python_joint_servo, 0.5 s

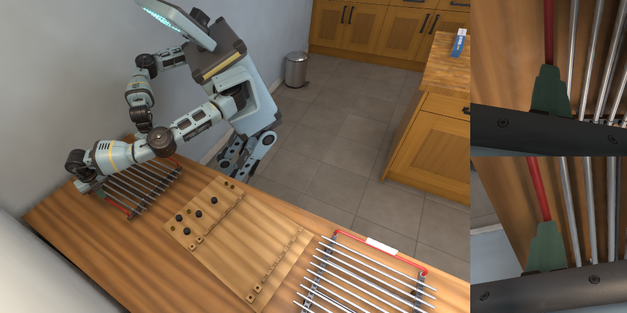R joints 118 -11 -104 74 -82 77 -48, 446 133 898, 0 0 -100, 76 66 0, 0. L joints 102 23 -65 34 67 -92 -55, 679 343 894, 0 0 -100, -89 -46 0, 0. Torso joints 426. Base. Camera 268 1152 1754, -15 -69 -71, -96 29 -8
right.servo_j([2.058, -0.186, -1.814, 1.283, -1.440, 1.340, -0.838])
right.gripper.move(0.000)
left.servo_j([1.787, 0.405, -1.132, 0.590, 1.172, -1.597, -0.955])
left.gripper.move(0.000)
torso.move(0.426)
base.move(0.000, 0.000, 0.000)

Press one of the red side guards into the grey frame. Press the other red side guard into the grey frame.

right.servo_j([2.018, -0.207, -1.847, 1.245, -1.469, 1.316, -0.848])
left.servo_j([1.778, 0.349, -1.130, 0.458, 1.163, -1.541, -1.022])
